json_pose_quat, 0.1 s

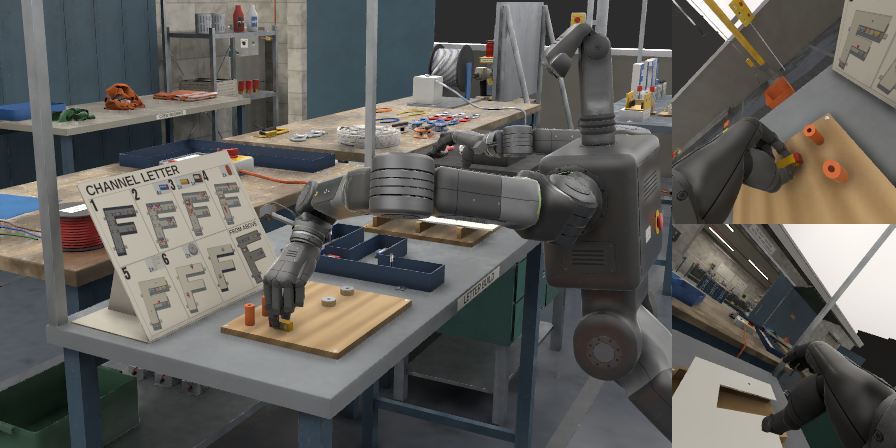R 489 -394 159, 60 -22 -77, 72 -26 64, 86, tips 15 -4 124, 21 98 125, 4 97 125, -12 98 122, -28 98 106. L 470 440 17, 0 5 -100, 1 -100 -5, 1, tips 15 -34 124, 17 -58 126, 6 -44 71, -10 -40 62, -21 -39 56. Base. Camera -293 1635 566, 46 -85 -25, -88 -48 1
{"right": {"position": [0.489, -0.394, 0.159], "rotation": [0.279, 0.770, 0.539, 0.195], "gripper": 0.086, "thumb": [0.015, -0.004, 0.124], "index": [0.021, 0.098, 0.125], "middle": [0.004, 0.097, 0.125], "ring": [-0.012, 0.098, 0.122], "little": [-0.028, 0.098, 0.106]}, "left": {"position": [0.470, 0.440, 0.017], "rotation": [0.025, -1.000, -0.006, -0.002], "gripper": 0.001, "thumb": [0.015, -0.034, 0.124], "index": [0.017, -0.058, 0.126], "middle": [0.006, -0.044, 0.071], "ring": [-0.010, -0.040, 0.062], "little": [-0.021, -0.039, 0.056]}, "base": [0.000, 0.000, 0.000]}

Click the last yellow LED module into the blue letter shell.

{"right": {"position": [0.490, -0.394, 0.159], "gripper": 0.087, "index": [0.021, 0.097, 0.125]}, "left": {"position": [0.470, 0.440, 0.022], "gripper": 0.000, "thumb": [0.017, -0.049, 0.119], "index": [0.018, -0.044, 0.120], "middle": [0.006, -0.044, 0.068], "ring": [-0.010, -0.040, 0.060], "little": [-0.020, -0.040, 0.054]}}
